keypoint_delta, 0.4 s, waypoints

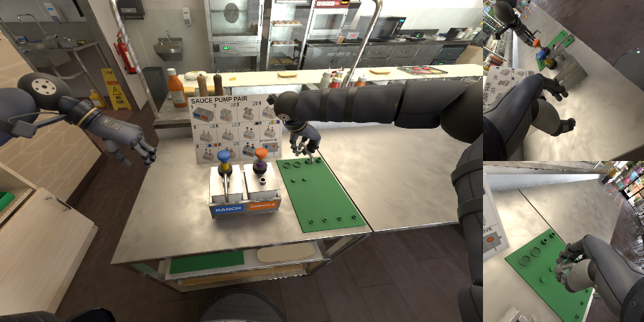R 209 389 453, 0 100 0, 91 0 41, 13, tips 15 34 123, 24 61 125, 3 64 125, -12 57 121, -28 59 109. L -300 330 326, 0 100 -1, -100 0 -4, 44, tips 15 -17 124, 23 -76 126, 6 -77 125, -10 -40 66, -21 -39 59. Base. Camera 562, 0 71 71, 100 0 0

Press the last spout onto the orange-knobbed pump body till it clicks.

R433449443512500503487500492t506530486i496479491m501486494r500500500l500500500 L500500500504500500495500499t500501500i500500500m500500500r500500500l500499499 B500500500
